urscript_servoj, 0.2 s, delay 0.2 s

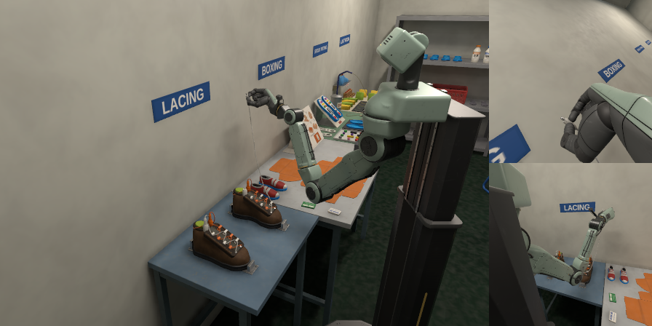R joints 59 35 115 18 -52 61, 533 -548 580, 98 -18 -7, -14 -92 36, 0, tips 24 43 129, 25 67 130, 8 54 76, -13 52 67. Torso joints 654. Base. Camera 508 1066 1002, 2 -90 -43, -100 -2 -1
servoj([1.0273, 0.6129, 2.0076, 0.3089, -0.9077, 1.0718])
rq_move(255)
set_thumb([0.024, 0.043, 0.129])
set_index([0.025, 0.067, 0.130])
set_middle([0.008, 0.054, 0.076])
set_ring([-0.013, 0.052, 0.067])
set_torso([0.654])
set_base([0.000, 0.000, 0.0000])

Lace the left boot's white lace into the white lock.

servoj([0.9034, 0.4786, 2.2358, 0.1927, -0.8202, 1.0637])
set_thumb([0.024, 0.056, 0.123])
set_index([0.028, 0.053, 0.121])
set_base([0.000, 0.000, -0.0001])
